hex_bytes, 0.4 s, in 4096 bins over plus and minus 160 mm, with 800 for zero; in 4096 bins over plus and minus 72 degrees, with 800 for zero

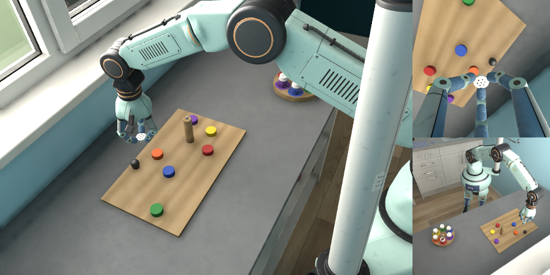R -225 712 703, -2 100 2, -89 -3 45, 24, tips 0 -20 146, 18 10 147, -17 10 147. Base. Camera 854, -5 72 69, 100 6 0

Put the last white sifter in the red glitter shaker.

3A36267A08037FF864EFD800800800800800800800800800800800800
